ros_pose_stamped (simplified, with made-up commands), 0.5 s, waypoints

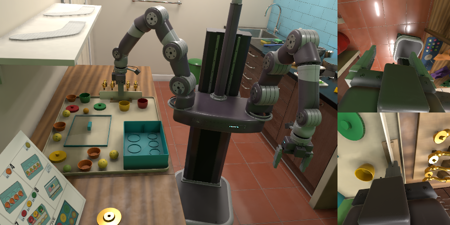R -43 -521 50, 0 -1 -100, -97 -26 0, 2. L 350 271 27, 0 0 -100, 0 -100 0, 94. Base. Camera 1191 -152 681, -86 -7 -50, -13 99 8
right_pose: {position: {x: -0.0429, y: -0.5205, z: 0.0500}, orientation: {x: 0.794, y: -0.607, z: 0.001, w: 0.002}}
right_gripper: {position: 0.0018}
left_pose: {position: {x: 0.3504, y: 0.2712, z: 0.0266}, orientation: {x: -1.000, y: 0.000, z: 0.001, w: 0.000}}
left_gripper: {position: 0.0940}
base: {forward: 0.0000, left: 0.0000, turn_left: 0.000}

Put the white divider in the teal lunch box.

right_pose: {position: {x: -0.0182, y: -0.5078, z: 0.0997}, orientation: {x: 0.824, y: -0.567, z: 0.001, w: 0.003}}
right_gripper: {position: 0.0010}
base: {forward: 0.0002, left: -0.0002, turn_left: 0.000}
